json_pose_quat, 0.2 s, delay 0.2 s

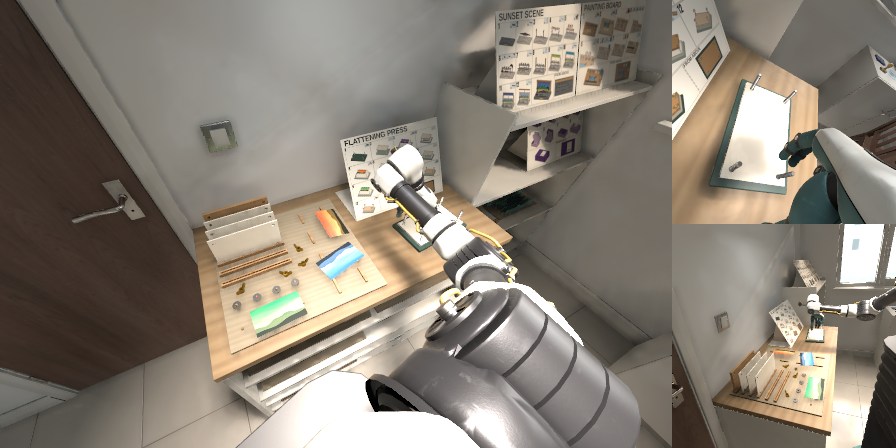R 353 -630 127, 9 14 -99, -50 -85 -17, 72, tips 15 3 124, 24 90 126, 6 90 126, -10 40 66, -21 39 60. Base. Head -40 46. Camera 55 -59 707, 53 -44 -73, -64 -77 0
{"arm": {"position": [0.353, -0.630, 0.127], "rotation": [0.081, -0.961, 0.264, -0.022], "gripper": 0.072, "thumb": [0.015, 0.003, 0.124], "index": [0.024, 0.090, 0.126], "middle": [0.006, 0.090, 0.126], "ring": [-0.010, 0.040, 0.066], "little": [-0.021, 0.039, 0.060]}, "base": [0.000, 0.000, 0.000], "head": [-0.698, 0.804]}

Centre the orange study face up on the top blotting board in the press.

{"arm": {"position": [0.353, -0.631, 0.126], "rotation": [0.080, -0.961, 0.264, -0.021], "index": [0.024, 0.090, 0.125], "ring": [-0.010, 0.041, 0.066]}, "base": [0.026, 0.038, 0.203]}
